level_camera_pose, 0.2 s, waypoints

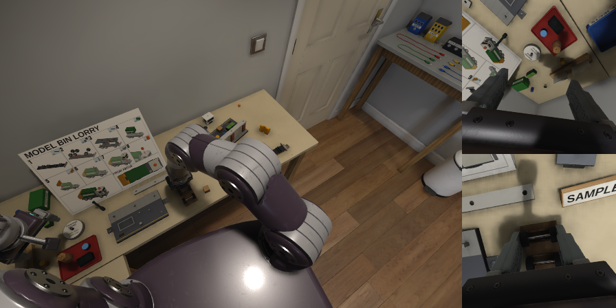R -217 864 418, -16 95 26, 85 0 53, 53. L -519 616 139, -28 94 18, -38 6 -92, 94. Base. Camera 887, 0 84 55, 100 0 0
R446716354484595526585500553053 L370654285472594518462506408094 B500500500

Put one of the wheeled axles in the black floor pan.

R446712354484595526585500553043
